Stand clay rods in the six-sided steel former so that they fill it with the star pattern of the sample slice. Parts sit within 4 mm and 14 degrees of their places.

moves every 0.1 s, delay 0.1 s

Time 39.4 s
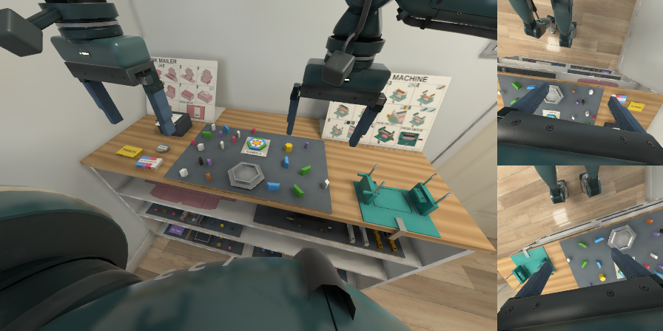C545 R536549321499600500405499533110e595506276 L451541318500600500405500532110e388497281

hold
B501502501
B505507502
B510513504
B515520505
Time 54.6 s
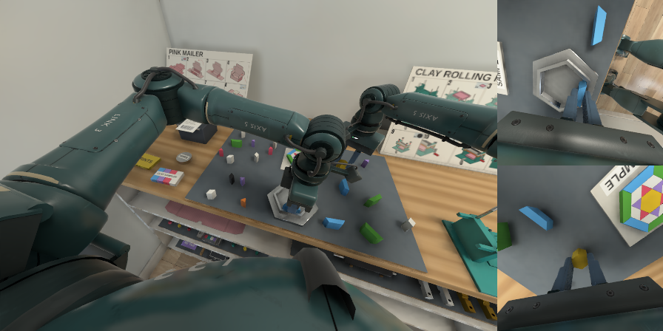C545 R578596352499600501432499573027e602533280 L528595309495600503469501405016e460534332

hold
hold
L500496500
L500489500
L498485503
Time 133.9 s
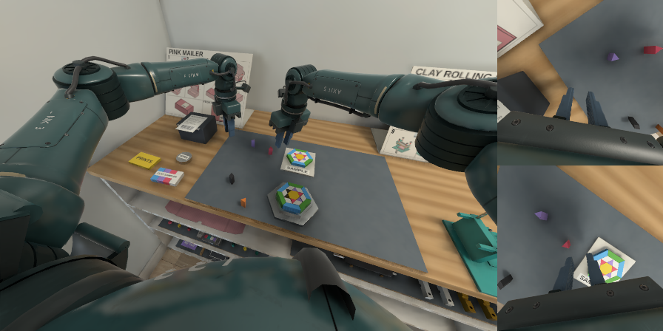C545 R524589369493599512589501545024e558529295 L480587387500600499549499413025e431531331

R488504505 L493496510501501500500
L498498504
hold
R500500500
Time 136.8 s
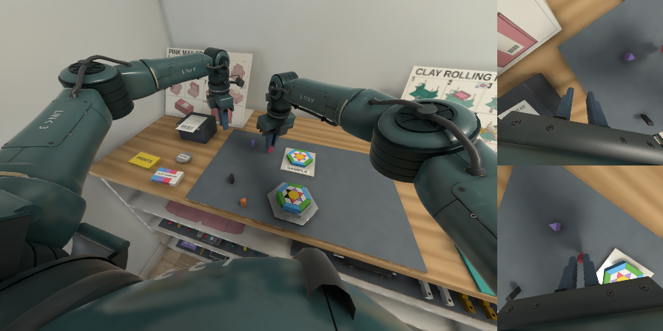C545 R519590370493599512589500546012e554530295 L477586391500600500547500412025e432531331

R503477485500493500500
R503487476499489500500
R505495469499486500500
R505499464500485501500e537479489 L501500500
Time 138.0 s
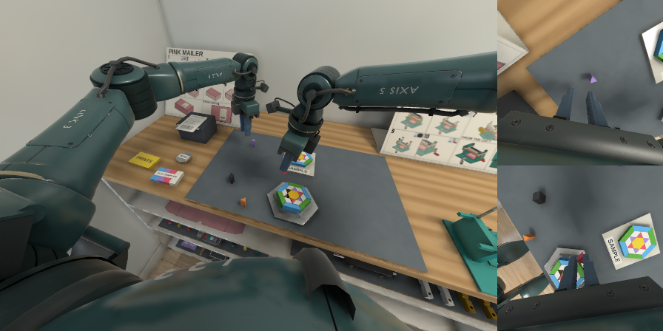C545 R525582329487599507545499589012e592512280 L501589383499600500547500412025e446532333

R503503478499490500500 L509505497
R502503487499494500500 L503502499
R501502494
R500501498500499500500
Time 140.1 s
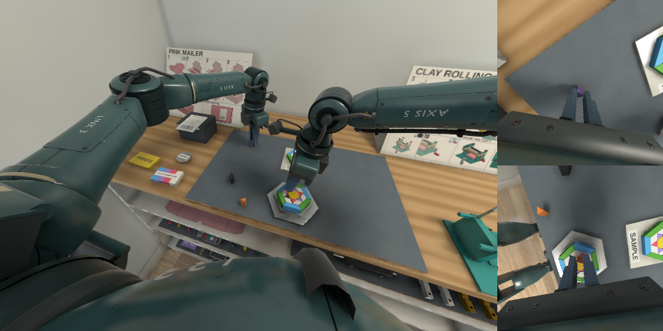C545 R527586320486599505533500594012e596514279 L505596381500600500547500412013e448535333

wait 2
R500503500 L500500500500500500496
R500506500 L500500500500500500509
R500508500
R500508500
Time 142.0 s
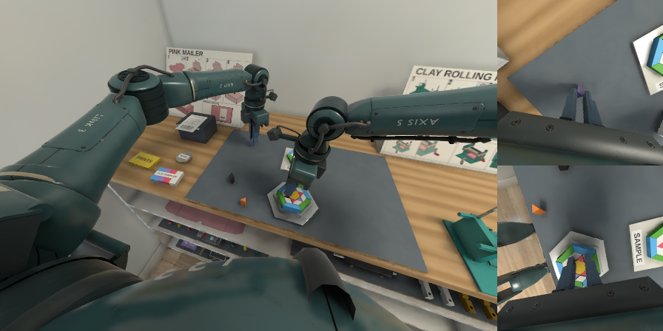C545 R527590320486599505533500594017e597515279 L505592381500600500547500412013e448533333

R526492492499500498522 L505474486500498500500
R535491489499500497500 L509483474500497500500
R541491488499500497500 L512492463500496500500
R544491487499500497500 L514497455499495500500
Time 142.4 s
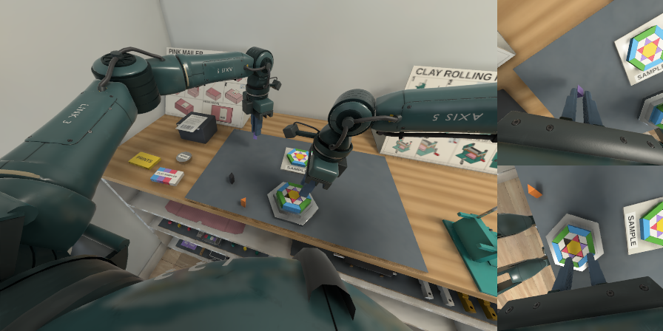C545 R540586316489599504533500594035e607512270 L508583373500600501550501413013e444526332

R544491486499500496500 L515499452499495500500
R544491487499500496500e523496470 L516500451500495500500
R545491487499500497500e521498469 L516500450500495500500
R545490487498500497500e520500468 L516500450499495500500
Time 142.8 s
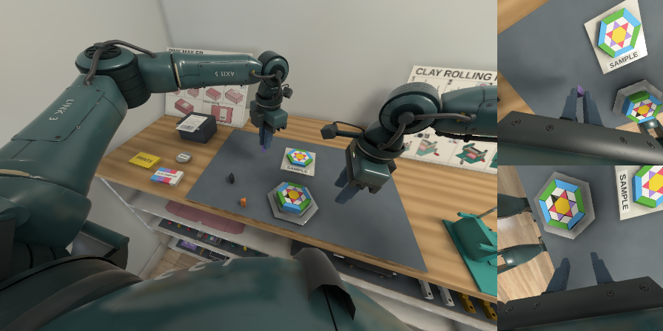C545 R560582311494600503533499594039e618512256 L515582352500600501557501418013e443524331

R543491487498500496500 L516500451499495500500
R539492489499500496500 L515501451500495500500
R531493490 L515502453500495500500
R520496493499500498500 L514502457499496500500
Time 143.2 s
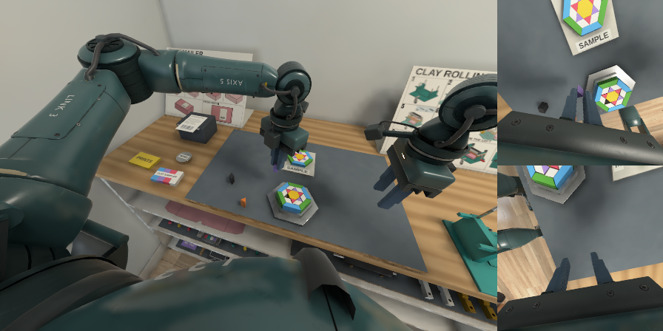C545 R578578305498600501533499594039e624513244 L521583330499600502563502422013e448522331

R511498497 L511503465499497500500
L507503477500497500500
L504502488
R500500500
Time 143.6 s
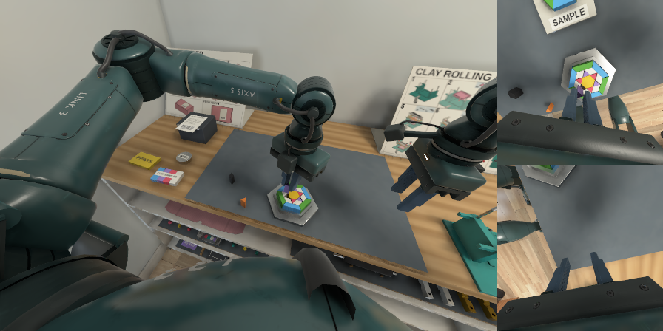C545 R582577304500600501533500594039e625514242 L526584316499600502566502425013e453521331

hold
hold
L500504500500499500500
L500507500500498500500
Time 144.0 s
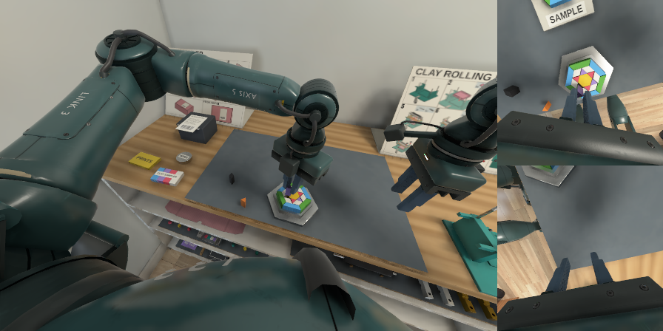C545 R582577304500600501533500594039e625514242 L526585316499600501567502426013e453521331

L500508500
L500508500
L500511500
L500514500
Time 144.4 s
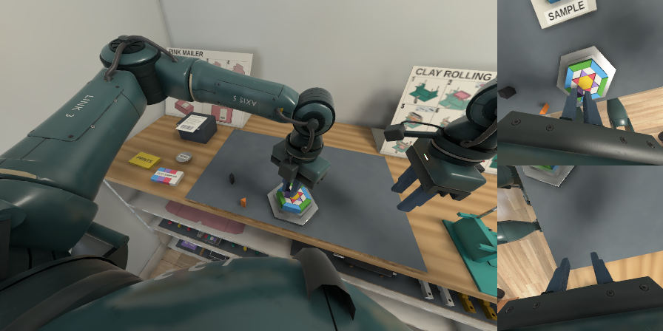C545 R582577304500600501533500594039e625514242 L526589316499600501568502426013e454523331

L500511500
L500507500
hold
hold
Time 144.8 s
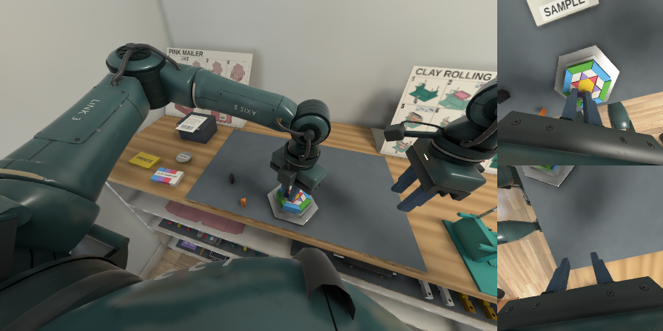C545 R582577304500600501533500594039e625514242 L526592316499600501568502426013e454525331

hold
L500500500500500500510
L500500500500500500505
hold
hold
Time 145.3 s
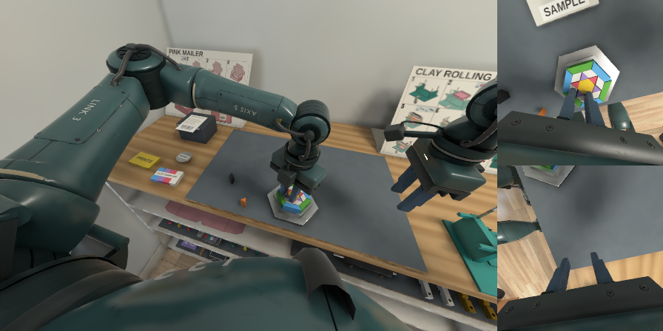C545 R582577304500600501533500594039e625514242 L526592316499600501568502426018e454525331

L499497500
L499493501
L494490503
L485490507e483492499
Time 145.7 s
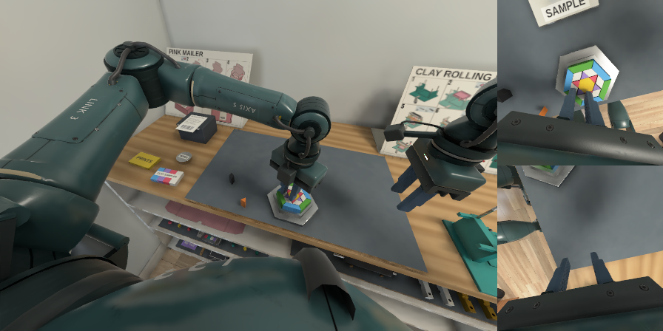C545 R582577304500600501533500594039e625514242 L525590317499600501568502426018e452524331

L474490512499500500522
L464489517
L458489521
L456489521
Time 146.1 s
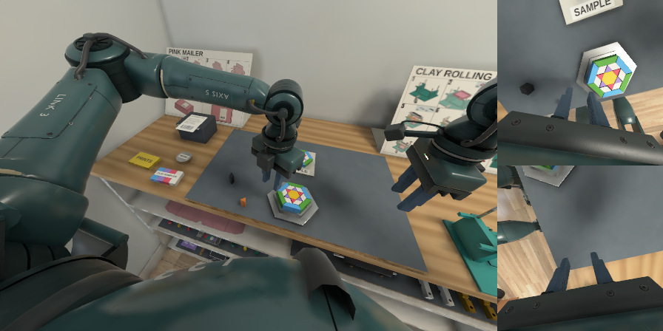C545 R582577304500600501533500594039e625514242 L510585324500600501568501426038e436522330

L456489521
L456489521
L458490520e461499485
L460490519
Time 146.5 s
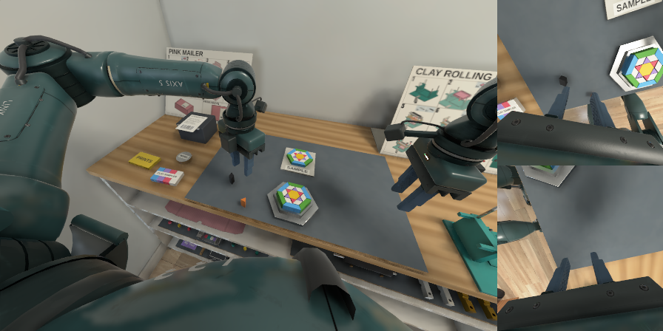C545 R582577304500600501533500594039e625514242 L491580333500600500568500426040e416523324

L469492515
L480495510
L489497506
hold
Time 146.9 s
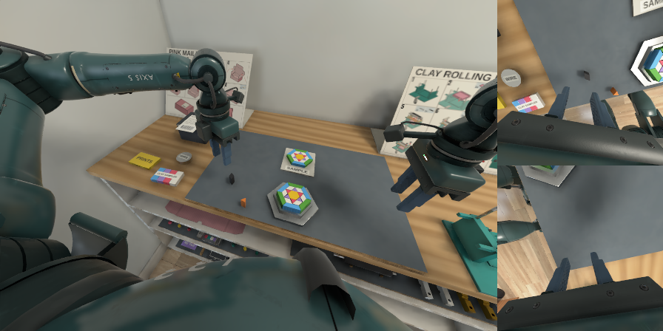C545 R582577304500600501533500594039e625514242 L481578337499600500568500426040e408524320

hold
L500500500
hold
hold
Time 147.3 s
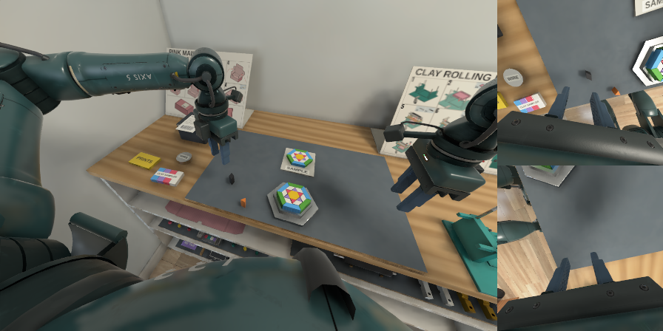C545 R582577304500600501533500594039e625514242 L480578338499600500568501426040e408524320

hold
hold
hold
hold
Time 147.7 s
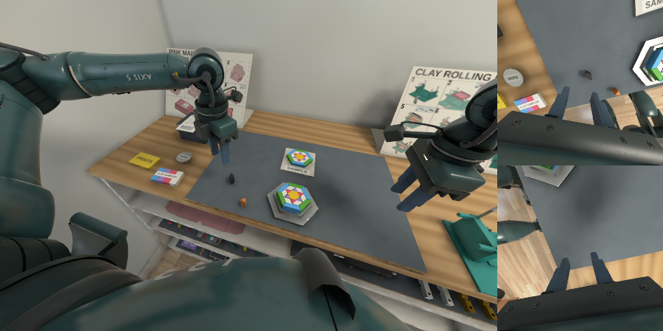C545 R582577304500600501533500594039e625514242 L480578338499600500568501426040e408524320

done
